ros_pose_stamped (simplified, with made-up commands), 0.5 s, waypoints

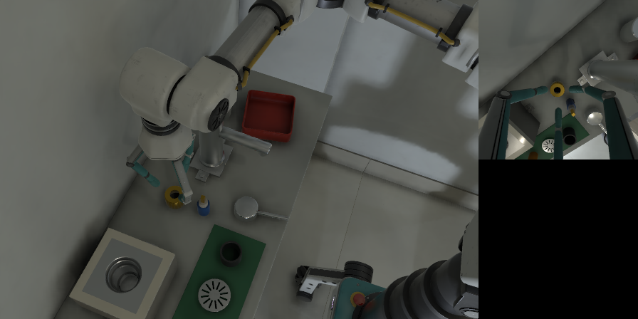R 582 12 76, 0 0 -100, -95 -32 0, 52, tips 0 -32 200, 28 16 200, -28 17 200. Base. Camera 369 355 840, 13 -49 -86, -95 -31 4
pose: {position: {x: 0.5820, y: 0.0121, z: 0.0761}, orientation: {x: -0.813, y: 0.582, z: 0.000, w: 0.002}}
gripper: {position: 0.0521}
thumb: {thumb_x: 0.0000, thumb_y: -0.0321, thumb_z: 0.1997}
index: {index_x: 0.0282, index_y: 0.0164, index_z: 0.1997}
middle: {middle_x: -0.0281, middle_y: 0.0166, middle_z: 0.1997}
base: {forward: 0.0000, left: 0.0000, turn_left: 0.000}

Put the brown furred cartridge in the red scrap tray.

pose: {position: {x: 0.5683, y: -0.0353, z: 0.2017}, orientation: {x: -0.748, y: 0.664, z: 0.001, w: -0.001}}
gripper: {position: 0.0364}
thumb: {thumb_x: 0.0000, thumb_y: -0.0271, thumb_z: 0.1992}
index: {index_x: 0.0227, index_y: 0.0131, index_z: 0.1992}
middle: {middle_x: -0.0227, middle_y: 0.0133, middle_z: 0.1991}
base: {forward: 0.0001, left: 0.0000, turn_left: 0.000}
